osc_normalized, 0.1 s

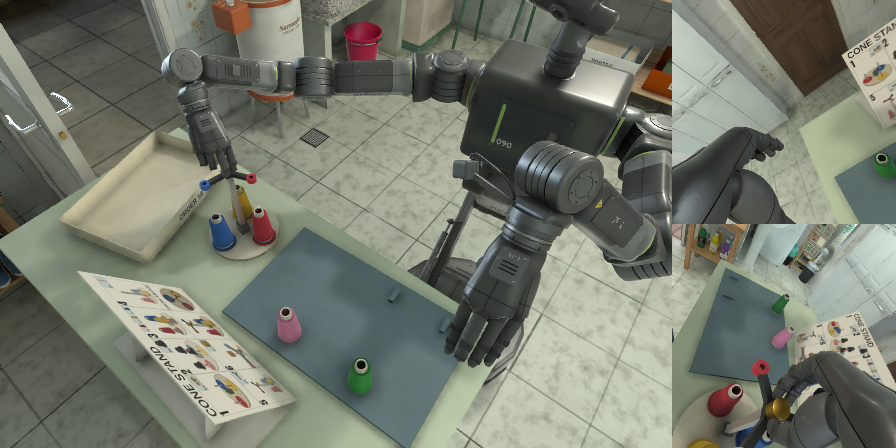R 481 -546 247, 0 0 -100, 47 88 0, 19, tips 15 29 124, 24 63 126, 6 62 126, -10 40 66, -21 39 60. L 602 71 380, 0 0 -100, -100 0 0, 96, tips 15 12 123, 21 -106 124, 4 -106 125, -13 -107 122, -28 -104 102. Camera 938 78 941, -51 -36 -78, -56 83 -1

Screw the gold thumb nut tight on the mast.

[-0.001, -0.002, 0.000, -0.011, 0.006, -0.153, 0.64, 0.000, 0.012, 0.001, 0.001, -0.006, 0.001, 0.000, 0.018, 0.001, 0.000, 0.000, 0.000, 0.000, 0.000, 0.000, 0.002, 0.000, -0.001, 0.000, 0.000, 0.000, -1.00, 0.000, 0.000, 0.000, 0.000, 0.000, 0.000, 0.000, 0.000, 0.000, 0.000, 0.000, 0.000, 0.000, 0.000, 0.000]
